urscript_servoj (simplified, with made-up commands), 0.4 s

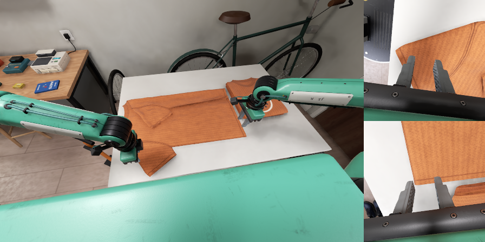R joints 103 73 -123 125 -99 71 -39, 433 -359 115, -1 1 -100, 100 3 0, 34. L joints 95 39 -119 139 72 -71 16, 338 148 108, 0 1 -100, 100 6 0, 32. Torso joints 670. Base. Head -9 56. Camera 125 -12 649, 55 -8 -83, -15 -99 0
right: servoj([1.7895, 1.2662, -2.1429, 2.1836, -1.7229, 1.2306, -0.6777])
right: rq_move(176)
left: servoj([1.6508, 0.6863, -2.0773, 2.4336, 1.2559, -1.2414, 0.2768])
left: rq_move(181)
set_torso([0.670])
set_base([0.000, 0.000, 0.0000])
set_head([-0.1510, 0.9775])

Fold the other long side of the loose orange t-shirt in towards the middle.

right: servoj([1.7360, 1.3273, -2.1729, 2.1735, -1.7934, 1.1881, -0.6978])
right: rq_move(183)
left: servoj([1.5774, 0.5760, -2.0891, 2.4442, 1.1622, -1.2589, 0.3769])
set_torso([0.669])
set_base([0.000, 0.000, -0.0002])
